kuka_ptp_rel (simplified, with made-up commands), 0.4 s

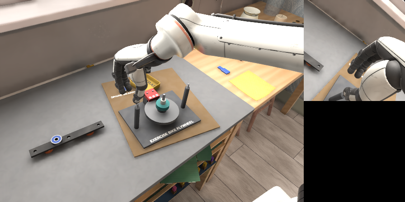R joints -30 -1 101 -32 54 15, 582 256 165, 0 1 -100, 99 16 0, 34, tips 21 39 177, 33 94 178, 9 94 178, -14 57 94, -30 56 84. Torso joints 291. Base. Camera 125 488 641, 59 -40 -70, -50 -86 7

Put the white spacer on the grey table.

PTP_REL {A1 10.45, A2 -7.56, A3 7.36, A4 11.01, A5 -3.15, A6 -16.31}
GRIP(34.6)
